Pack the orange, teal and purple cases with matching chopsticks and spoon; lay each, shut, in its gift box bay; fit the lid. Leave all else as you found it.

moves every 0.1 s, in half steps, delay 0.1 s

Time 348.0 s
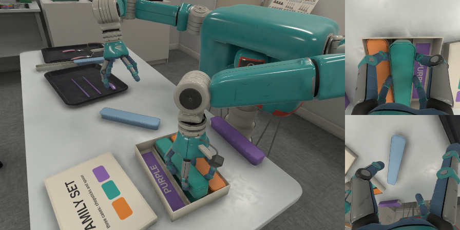C534 R463580417518597481571500571094t500445623i596500608m500552623r404500608e453534499 L517599336505599490471492405066t500539623i540500623m500460623r461500623e583527332

Rt500507500m500489500 Lt500504500m500497500r495500500
Rt500508500m500490500 Lt500501500i501500500r498500500
Rt500508500m500495500
Rt500508500m500496500 Lr501500500
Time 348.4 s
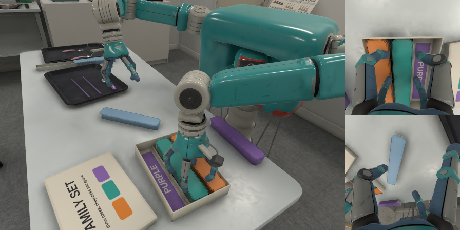C534 R463580417518597481571500571073t500453623i596500608m500540623r404500608e453534499 L517599336505599490471492405075t500544623i544500623m500456623r456500623e584527332

hold
Ri499500501m500493499r501500501
Rt500503500i499500500m500499500r499500500
Rt500503499m500496499
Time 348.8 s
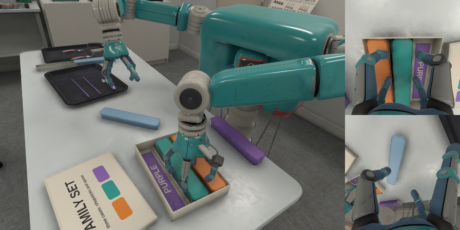C534 R463580417518597481571500571062t500460623i596500609m500535623r404500609e453534499 L517599336505599490471492405075t500544623i544500623m500456623r456500623e584527332

Rt500503500i501500499m500502500 L501492503
Ri503500497 L503470504
Ri503500497 L510450507
Ri503500497 L541456529502498501500
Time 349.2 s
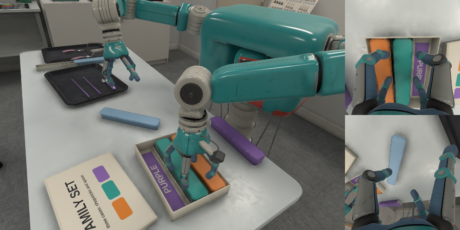C534 R463580417518597481571500571060t500463623i594500611m500536623r403500608e453534499 L517595336505599490471492405074t500544623i544500623m500456623r456500623e584525332

Ri502500498 L576472553505498503500
Ri502500498 L598488567507498504500
L606496574508498502500
Ri502500498 L608500575508500502500e564478482
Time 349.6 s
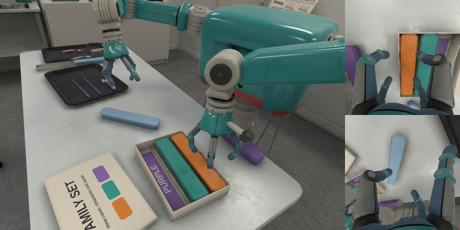C534 R463580417518597481571500571060t500463623i593500611m500536623r403500608e453534499 L534591348503600493473494404074t500544623i544500623m500456623r456500623e596518327

Ri502500498 L606500574507500504500e561476487
Ri502500498 L599500570506498501500
Ri502500498 L589500563506498501500
R500498500i504500496 L565500548
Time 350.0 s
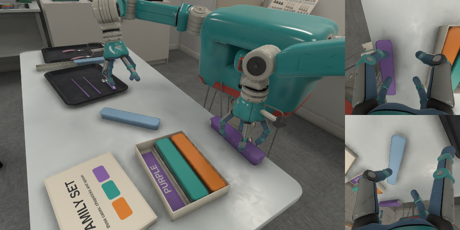C534 R463580417518597481571500571060t500463623i592500612m500536623r403500608e453534499 L556591364501600498473498404074t500544623i544500623m500456623r456500623e609514324

L543500529504500500500
L523498517
L510498507
hold
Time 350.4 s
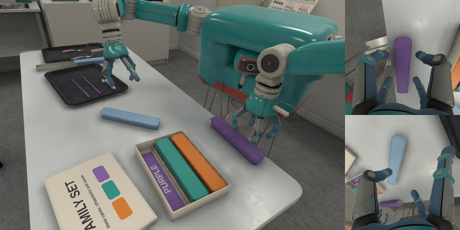C534 R463580417518597481571500571060t500463623i592500612m500536623r403500608e453534499 L564592370500600500474500404074t500544623i544500623m500456623r456500623e614513323

hold
hold
L502518501t500504500i504500500m500496500r496500500
L502538501
L501546498500502500500
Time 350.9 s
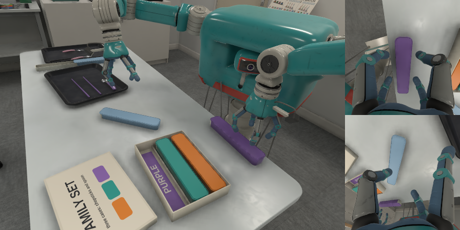C534 R463580417518597481571500571060t500463623i592500612m500536623r403500608e453534499 L564593370500600500474500404076t500545623i544500623m500456623r456500623e613514323

L501544498
L502538501
L502528501e489512499
Re500494500 L500514500e493506501
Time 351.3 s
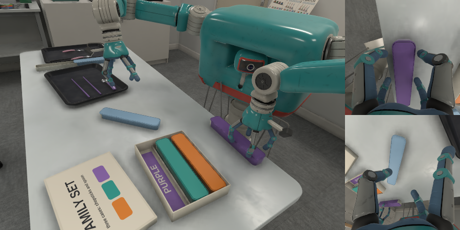C534 R463580417518597481571500571060t500463623i592500612m500536623r403500608e453534499 L564603370500600500473500404082t500548623i547500623m500453623r453500623e610521322

L499504502
hold
hold
hold
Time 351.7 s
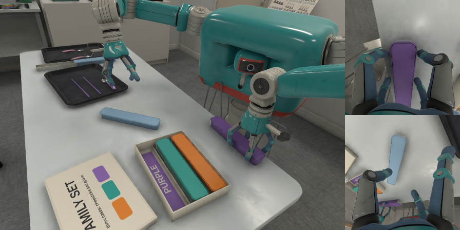C534 R463580417518597481571500571060t500463623i592500612m500536623r403500608e453533499 L564606370500600500473500404082t500548623i548500623m500453623r453500623e609522322

Lt500494500i494500500m500505500r506500500
hold
Lm500505500
Lt500495500i495500500m500505500r505500500
Lt500495500i495500500m500505500r505500500
Li495500500m500505500r505500500
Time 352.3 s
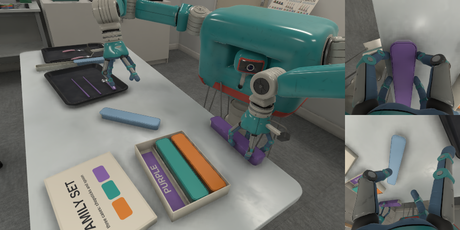C534 R463580417518597481571500571060t500463623i592500612m500536623r403500608e453533499 L564606370500600500473500404070t500541623i542500623m500458623r458500623e609522322

Lt500496500i495500500m500505500r505500500
Lt500498500i501500500m500505500r505500500
Lt500497500i495500500m500506499
Lt500488497i481500495m500518495r518500495
Lt500479493i469500489m500530489r529500489
Lt500477492i467500487m500533487r533500487
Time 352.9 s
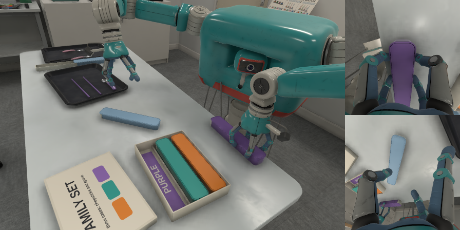C534 R463580417518597481571500571060t500463623i592500612m500536623r403500608e453533499 L564606370500600500473500404059t500536623i536500623m500464623r464500623e609522322

R493496510505500503500 L502484501
R478496525511500510500 L502462501m500531487
R464496542515500515500 L484444505499498502500
R453498555519500519500 L452438513500496500500
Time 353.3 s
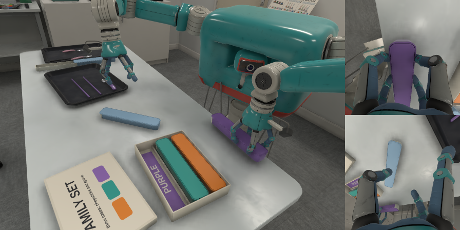C534 R459580420513598487571500571060t500463623i592500612m500537623r403500608e453533500 L564601370500600500473500404057t500535622i535500622m500465623r465500622e610520322

R452498552519500519500 L422448520500492500500
R462498539515500515500 L401466525500488500500e422486533
R478498525509500509500 L389476527500486500500e410494543
R491496513504500505500 L386478528500486500500e411500548
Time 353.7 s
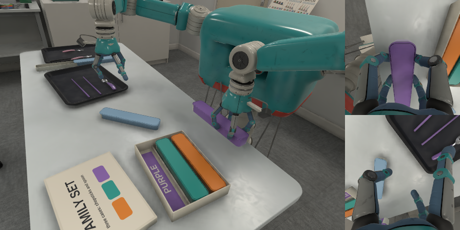C534 R449580430501600499571500571060t500463623i592500612m500537623r403500608e453530503 L545591374500600500480500402057t500535622i535500622m500465623r465500622e599515327

L386478528500488500500
R500496500 L386478528499488502500
L386478528499486502500
L386478528499486502500
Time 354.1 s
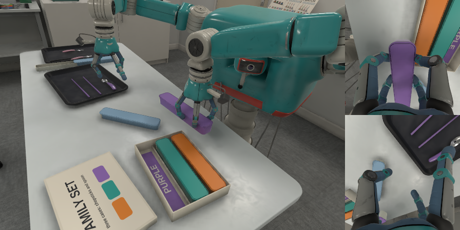C534 R448580431500600500571500571060t500463623i592500612m500537623r403500608e454530504 L519587380501600500490500401057t500535622i535500622m500465623r465500622e579516339

L393482527501488503500
L406490525501490503500
L431504516499492502500
L464520508
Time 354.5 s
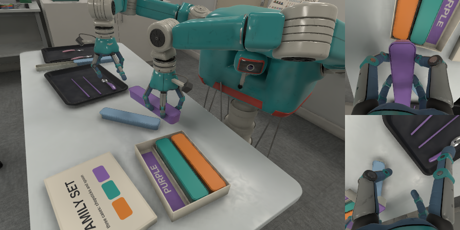C534 R448580431500600500571500571060t500463623i592500612m500537623r403500608e454530504 L497585385501600501498501400057t500535622i535500622m500465623r465500622e564520355

L490522502
L498512499
L500504500499498502500
hold
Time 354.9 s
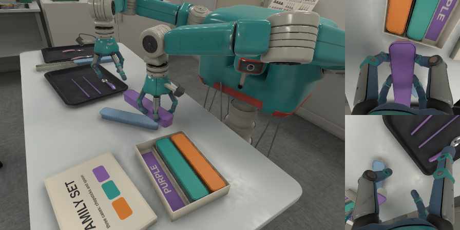C534 R448580431500600500571500571060t500463623i592500612m500537623r403500608e454530504 L494589386501600500500500400057t500535622i535500622m500465623r465500622e560524359

hold
hold
hold
R515500490496500495500
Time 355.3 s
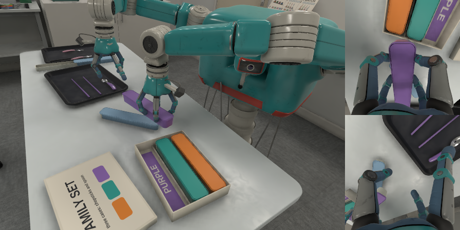C534 R448580431500600500571500571060t500463623i592500612m500537623r403500608e454530504 L494589386500600500500500400057t500535622i535500622m500465623r465500622e560524359

R529504475491500491500
R541506465488500489500 L502496501
R546508459485500485500e497510485
R547510457485500485500e497510480
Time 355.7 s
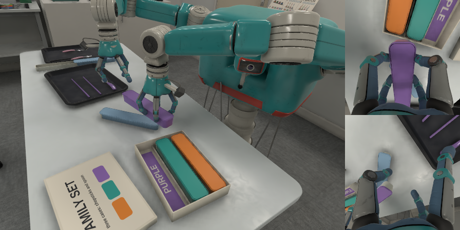C534 R455581425507599493571500571060t500463623i592500612m500537623r403500608e453532502 L494589386500600500500500400057t500535622i535500622m500465623r465500622e560524359

R546508459485500485500
R537506468488500489500
R525502479490500493500
R515500490
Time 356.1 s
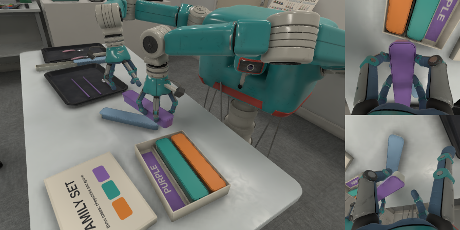C534 R464583416517597483571500571060t500463623i592500612m500537623r403500608e452534498 L494589386500600500500500400057t500535622i535500622m500465623r465500622e560524359

R506498497
R503498499498500499500
hold
R501496503500500500500
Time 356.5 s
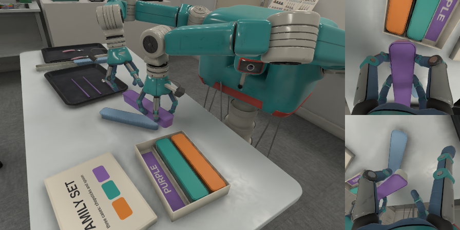C534 R466584415518597482571500571060t500463623i592500612m500537623r403500608e452535498 L494589386500600500500500400057t500535622i535500622m500465623r465500622e560524359

hold
R502500501t500504500m500496500 Lt500476491i466501485m500534485r534501485
R506514497t500505500m500495500 Lt500474489i463501482m500537482r537501482
R511530492t500505500 Li463501482r537501482
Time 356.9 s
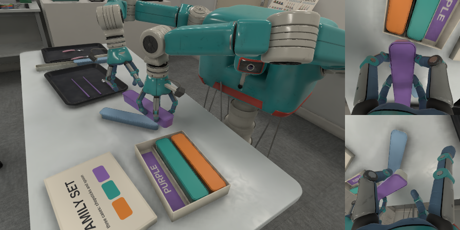C534 R466584415518597482571500571057t500465623i592500612m500535623r403500608e452535498 L494589386500600500500500400056t500535622i535500622m500465623r465500622e560524359

R513534489t500505500m500495500 Lt500474489i463501482r537501482
R512530490t500505500m500495500 Li463501482r537501482
R507516495t500505500 Li463501482r537501482
R503504499t500505500m500495500
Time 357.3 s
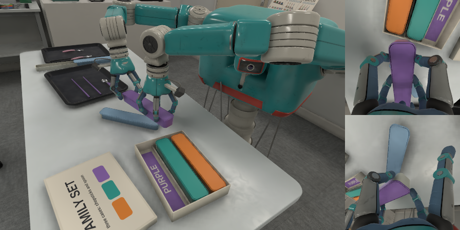C534 R468592413518597482571500571044t500472623i592500612m500529623r403500608e452539495 L494589385500600500500500400056t500534622i535500622m500465623r465500622e560524359

Rt500505500m500496500
Rt500501500m500496500
Rt500501500m500499500
Rt500510496i503500497m500486495r502500502
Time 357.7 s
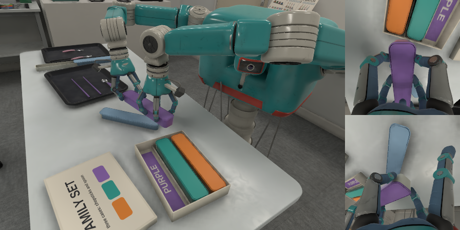C534 R468592413518597482571500571039t500474624i592500612m500526623r403500608e452539495 L494589386500600500500500400056t500534622i535500622m500465623r465500622e560524359

Rt500520490i501500500m500475487r505500504
Rt500526485i498500502m500466479r505500504
Rt500524486i496500503r505500504
Rt500525485i495500504m500466478r505500504
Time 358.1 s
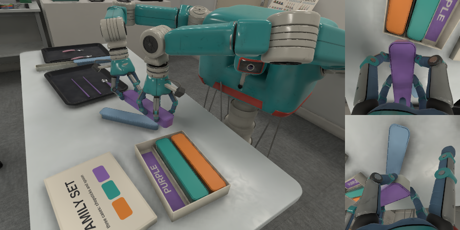C534 R468592413518597482571500571033t500477622i591500613m500524622r408500612e452539495 L494589385500600500500500400056t500535622i535500622m500465623r465500622e560524359

Ri495500504r505500504
Rt500525486i496500503r506500504
Rr506500504
Rr506500504
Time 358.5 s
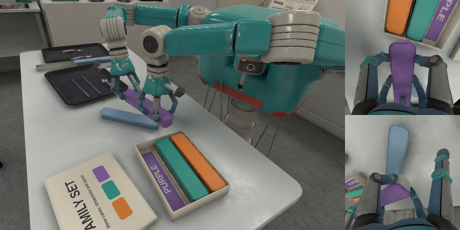C534 R468592413518597482571500571032t500478622i586500617m500524622r414500616e452539495 L494589385500600500500500400056t500534622i535500622m500465623r465500622e560524359

Rr506500503
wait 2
Rr504500502
hold
R501496503 L502496501
